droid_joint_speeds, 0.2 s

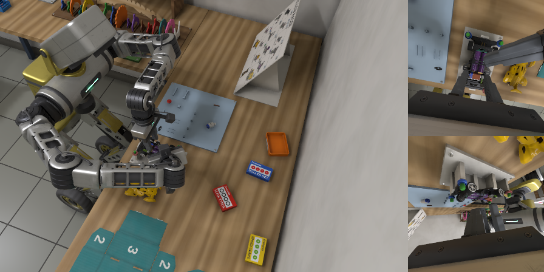R joints 111 29 -115 62 -13 98 -106, 456 -104 102, -54 62 -57, -72 -69 -8, 0. L joints 112 -3 -87 78 105 -96 86, 405 -90 91, 11 1 -99, 8 -100 0, 37. Torso joints 174. Base. Camera 784 -617 1034, -20 54 -82, 91 41 5

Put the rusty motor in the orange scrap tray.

[-0.15, -0.02, 0.01, 0.14, -0.08, -0.23, -0.05, 1.00, -0.11, 0.05, -0.05, 0.13, -0.09, 0.14, 0.06, 0.67, 0.000, 0.000, 0.000, 0.00]
